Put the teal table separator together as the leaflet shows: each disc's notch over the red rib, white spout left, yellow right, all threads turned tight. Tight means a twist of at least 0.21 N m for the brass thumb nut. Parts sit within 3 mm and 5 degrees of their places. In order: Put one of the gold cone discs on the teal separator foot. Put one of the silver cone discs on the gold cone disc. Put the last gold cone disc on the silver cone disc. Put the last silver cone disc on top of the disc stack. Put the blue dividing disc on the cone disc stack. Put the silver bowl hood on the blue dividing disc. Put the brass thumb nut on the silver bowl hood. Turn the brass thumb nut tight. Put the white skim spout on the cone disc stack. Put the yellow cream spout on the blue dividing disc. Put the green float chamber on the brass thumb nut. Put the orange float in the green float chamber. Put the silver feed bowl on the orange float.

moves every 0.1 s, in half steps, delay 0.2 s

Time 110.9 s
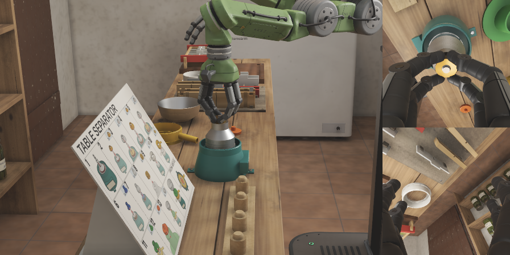C519 R512602795467594509422478442126t518429646i518571647m482571647r482429647e603570771 L517615604500600500415500552002t519508644i518490644m482491644r482510645e582561645

L502496501500566500500i500516493m500515493r500483492
L502496501500564500500
L502496501500564500500i500515493m500514493r500484492
L500496503499566502500
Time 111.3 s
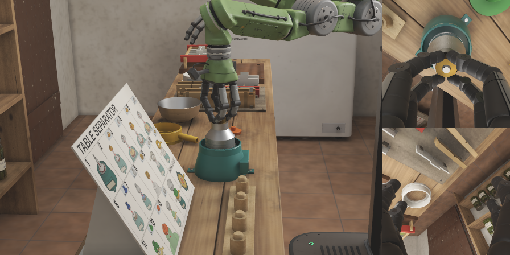C519 R512602795467594509422478442126t518429646i518571647m482571647r482429647e603570771 L517615604500600500448500586002t520507645i518490645m482491644r482510645e582560645

L500496503499568502500t498493497i500514494m500510495r500486494
L499496502500562500500t498496497i500513494m500507496r500489495
L498494503500540500500t497498499i500511496m500503498r500491497
Lm500502499r500491497
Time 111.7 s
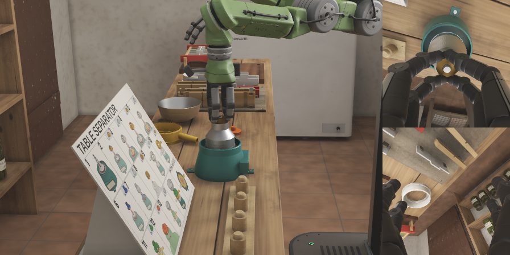C519 R512601795467594509422478442126t518429646i518571647m482571647r482429647e602570771 L517615604500600500492500600000t521502643i518489645m482496643r482508644e582558645

L499494504t497504503i500509498m500501500r500492498
Lt497505503i500508498m500498501r500493498
L499496504500502500500t498506503i500507499m500497501r500494499
Lt498509503i500503499m500494501r500498499
Lt498515504i500497500m500488502r500505500
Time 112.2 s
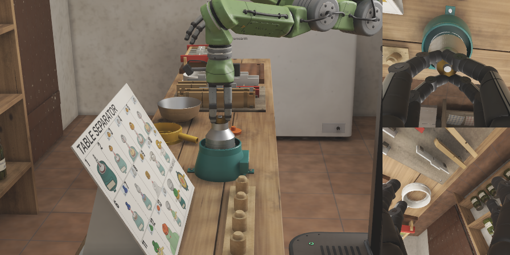C519 R512602795467594509422478442126t518429646i518571647m482571647r482429647e602570771 L517615604500600500503500600000t521501642i518488646m482497643r482510646e582557645

Lt498518504i500492501m500485503r500509501
Lt499519504m500488502r500509500
Lt499517503r500507500
Lt499505501i500497500m500497500r500503500
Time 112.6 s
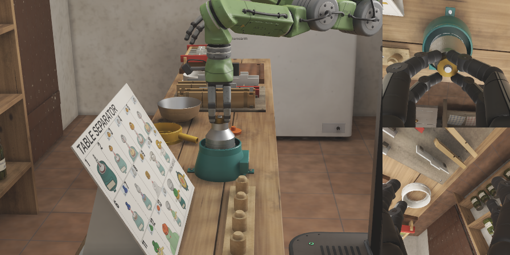C519 R512602795467594509422478442126t518429646i518571647m482571647r482429647e602570771 L516615604500600500504500600013t520513645i518484646m482485646r482517647e582557645

Lt499500500
Lr500499500
Lt500498500
hold
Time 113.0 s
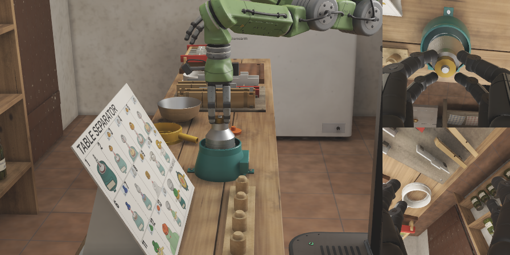C519 R512602795467594509422478442126t518429646i518571647m482571647r482429647e603570771 L517615604500600500504500600025t519521647i518480647m482480646r482521646e582557645

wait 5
L503498502
hold
hold
L502498501
